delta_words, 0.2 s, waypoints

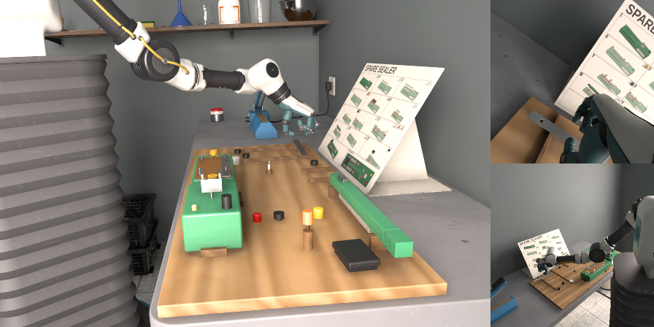R 153 255 1184, 0 100 9, 100 0 7, 15, tips 17 26 106, 17 68 108, 6 43 74, -10 40 66, -21 39 59. Base. Camera 315, -1 27 96, 100 5 0

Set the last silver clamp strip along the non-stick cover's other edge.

R left 1 near 2t500499500m500500500r500500500l500500500
